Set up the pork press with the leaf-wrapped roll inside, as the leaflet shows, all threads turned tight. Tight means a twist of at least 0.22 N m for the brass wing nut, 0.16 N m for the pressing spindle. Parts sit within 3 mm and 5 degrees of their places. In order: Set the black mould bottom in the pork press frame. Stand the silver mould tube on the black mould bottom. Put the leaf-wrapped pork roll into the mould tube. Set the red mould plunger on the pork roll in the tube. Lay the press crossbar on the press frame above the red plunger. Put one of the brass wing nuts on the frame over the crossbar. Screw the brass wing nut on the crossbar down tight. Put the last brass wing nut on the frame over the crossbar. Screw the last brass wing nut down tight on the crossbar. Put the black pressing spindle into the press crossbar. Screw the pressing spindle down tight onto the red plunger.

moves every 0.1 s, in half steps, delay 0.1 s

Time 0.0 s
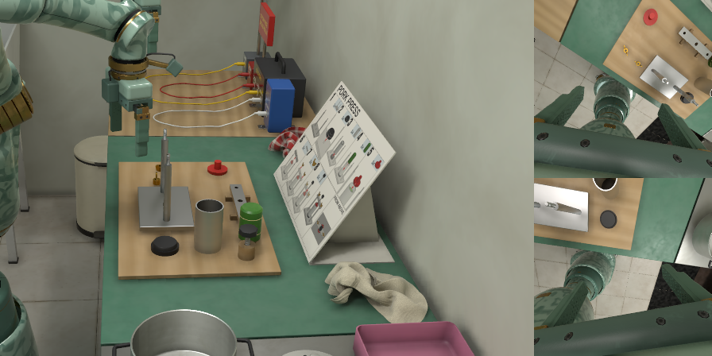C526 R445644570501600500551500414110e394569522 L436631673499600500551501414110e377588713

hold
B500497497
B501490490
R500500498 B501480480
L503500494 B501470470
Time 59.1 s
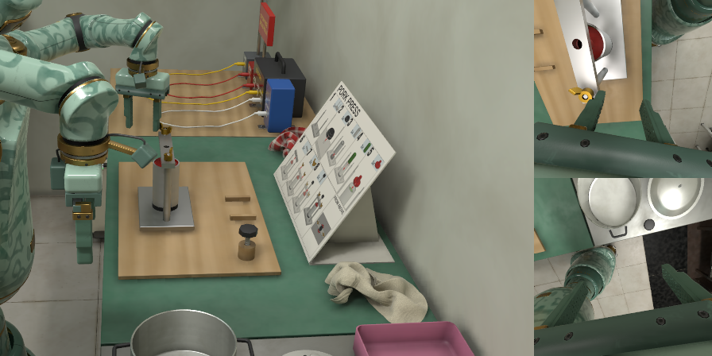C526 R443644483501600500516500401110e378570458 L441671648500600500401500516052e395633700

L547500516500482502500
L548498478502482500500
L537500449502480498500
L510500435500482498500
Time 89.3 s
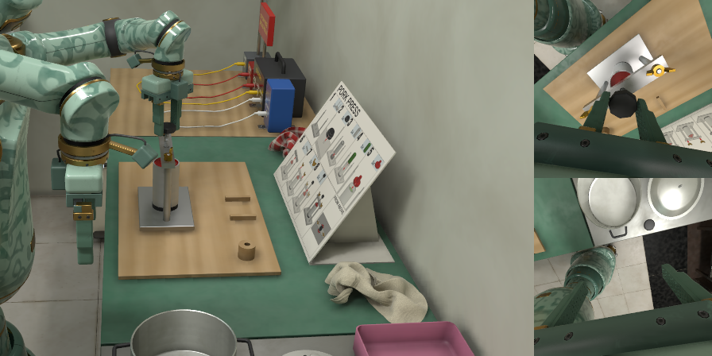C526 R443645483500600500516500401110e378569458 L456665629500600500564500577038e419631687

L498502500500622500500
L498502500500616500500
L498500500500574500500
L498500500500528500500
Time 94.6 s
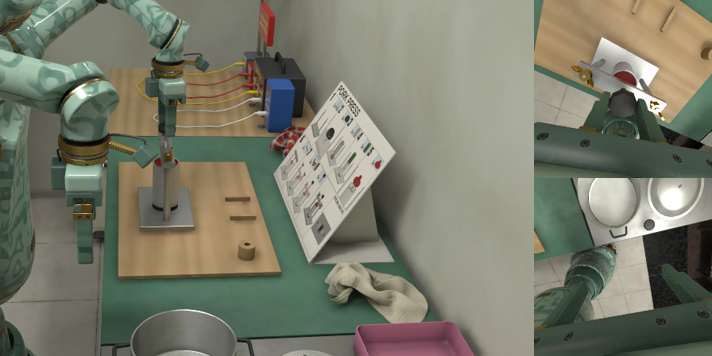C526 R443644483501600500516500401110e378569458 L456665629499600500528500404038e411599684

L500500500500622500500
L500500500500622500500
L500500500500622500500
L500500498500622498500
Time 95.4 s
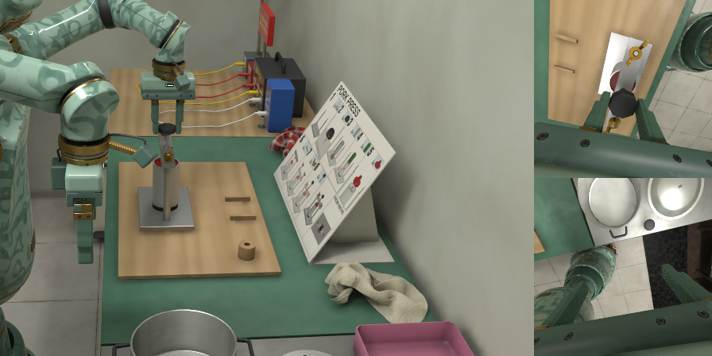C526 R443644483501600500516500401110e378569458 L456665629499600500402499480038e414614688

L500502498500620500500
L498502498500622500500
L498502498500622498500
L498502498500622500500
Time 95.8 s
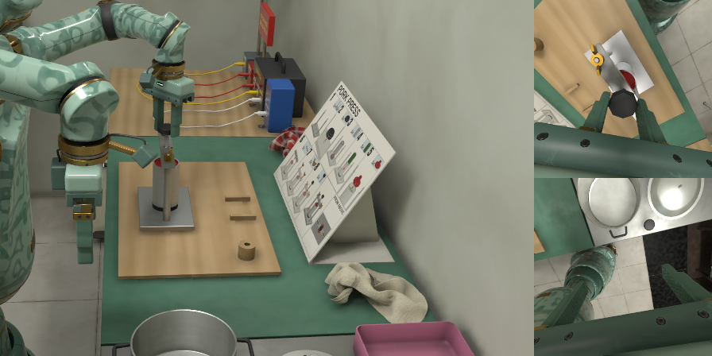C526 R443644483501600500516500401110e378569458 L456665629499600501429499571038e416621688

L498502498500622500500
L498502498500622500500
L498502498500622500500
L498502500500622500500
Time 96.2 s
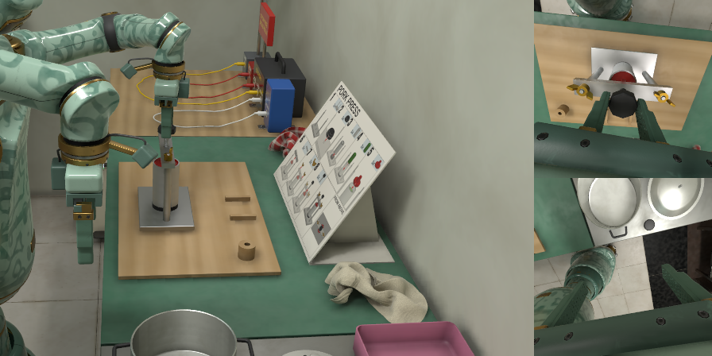C526 R443644483500600500516500401110e378569458 L456665629500600501509500600038e418628687

L498502500500622500500e502518498
L498502500500622500500e500502500
L498502500500618500500e498496502
L498502500500600500500
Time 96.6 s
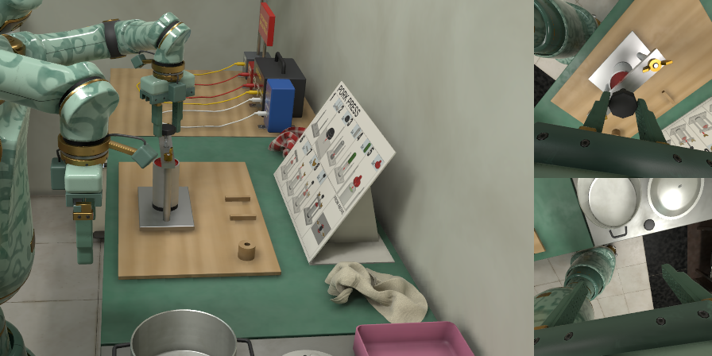C526 R443644483501600500516500401110e378569458 L456666629500600500583500556038e419632687

L498502502502580500500
L498502502502572500500
L498502502500566500500
L498502502500542500500
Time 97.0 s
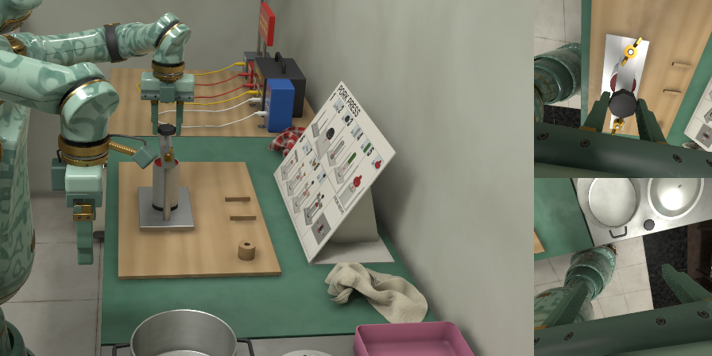C526 R443645483500600500516500401110e378569458 L456666629500600500600500508038e419634686

L498502500500518500500
L498500500
hold
L498500500500504500514
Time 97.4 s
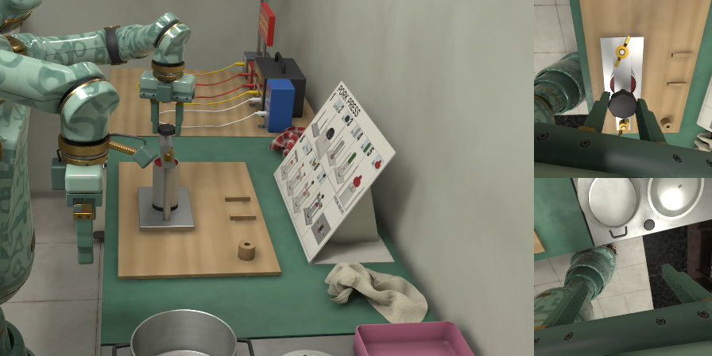C526 R443645483501600500516500401110e378569458 L456666629500600500600500490038e419636686

hold
hold
hold
L500496500
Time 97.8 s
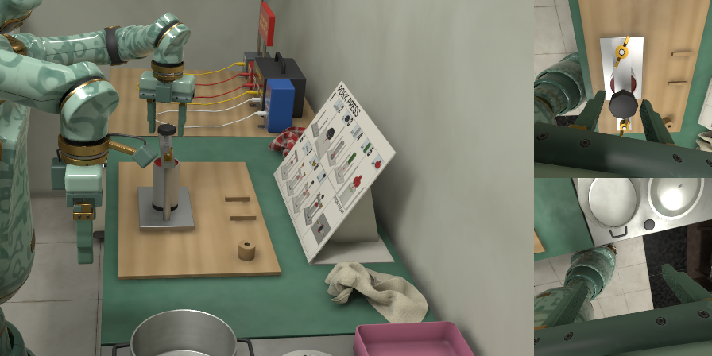C526 R443644483501600500516500401110e378569458 L456666629500600500599500489052e419636686

L498472500
L498442502500496500500
L490424519500482500500
L482424545500466500500
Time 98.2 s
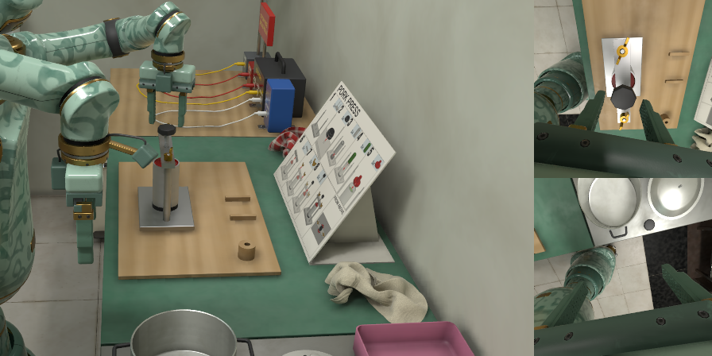C526 R443644483501600500516500401110e378569458 L456658629500600500600500491052e420631686

L469450574500444500500e428442544
L461480595500426500538e405466554
L458496605500418500500e397484551
L458498603500420500500e400498543
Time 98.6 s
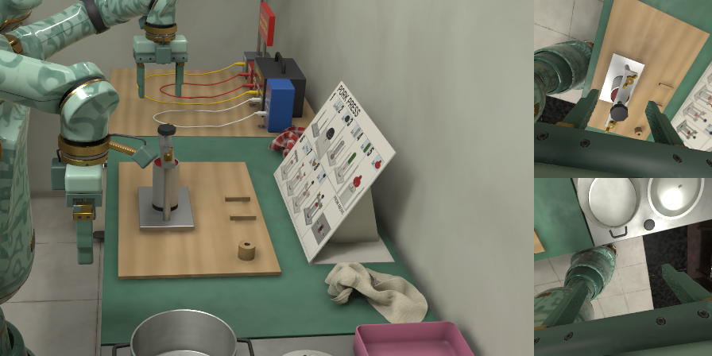C526 R443645483500600500516500401110e378569458 L449650645500600500594500534085e406620694

L466498583500434500500
L474500562500450502500
L487500535500472502500
hold
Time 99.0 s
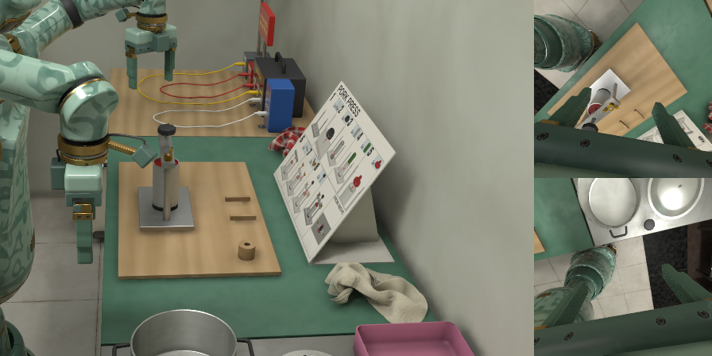C526 R443644483501600500516500401110e378569458 L443649660500600500573500569090e389620701

L500500500502500500500
hold
hold
hold
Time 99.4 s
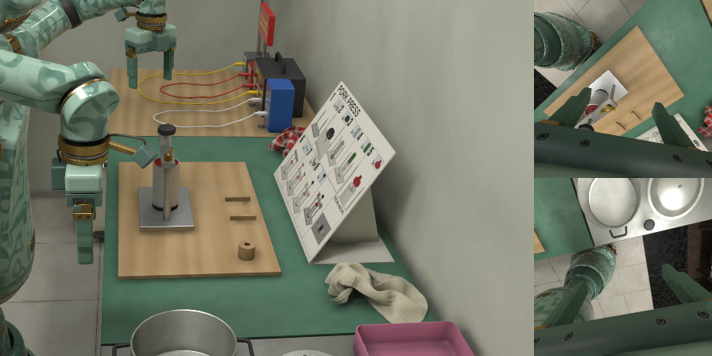C526 R443644483501600500516500401110e378569458 L443650662500600500570500572090e388620701

hold
hold
hold
hold
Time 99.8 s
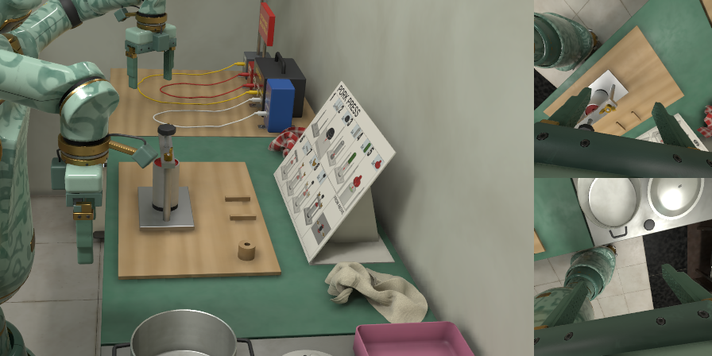C526 R443644483501600500516500401110e378569458 L443650662500600500570500572090e388620701

hold
hold
hold
hold
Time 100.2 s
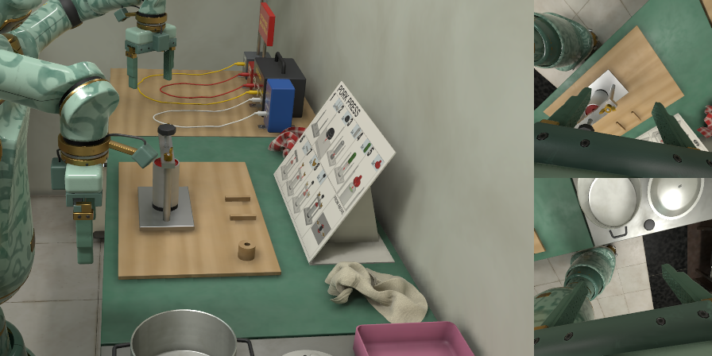C526 R443644483501600500516500401110e378569458 L443650662500600500570500572090e388620701

done
